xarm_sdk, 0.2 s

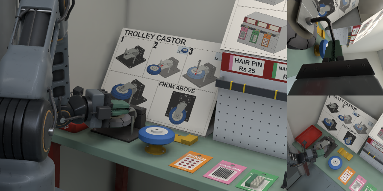R 536 100 931, 88 -47 -5, 4 -3 100, 6. Camera -504 -614 1342, 81 51 -28, 54 -84 6
arm.set_servo_cartesian([535.6, 99.6, 930.7, 93.1, -0.4, 61.9])
arm.set_gripper_position(53)

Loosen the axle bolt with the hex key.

arm.set_servo_cartesian([538.8, 97.3, 930.6, 93.1, -0.3, 65.3])
arm.set_gripper_position(0)
